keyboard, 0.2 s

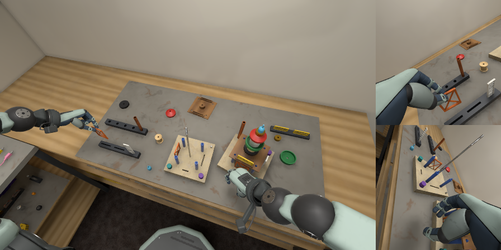R 108 582 143, 0 100 0, -44 0 90, 32, tips 13 17 105, 20 62 105, 5 62 105, -8 34 55. L -382 519 348, 39 91 -13, -33 0 -94, 0, tips 12 -34 104, 14 -46 105, 6 -37 54, -9 -35 49. Base. Camera 675, -6 83 55, 100 7 0

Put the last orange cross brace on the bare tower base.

R> d1 L> d20 r17 e5
